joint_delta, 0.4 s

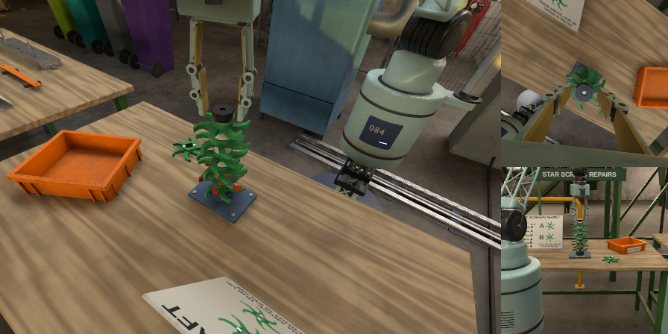R joints 25 34 97 0 50 133, 743 -327 1080, -1 0 -100, 38 -92 -1, 71. Torso joints 150. Base. Camera 1098 -48 1320, -65 -36 -68, -54 84 8

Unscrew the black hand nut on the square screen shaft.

R500499501500497500460 B500500500
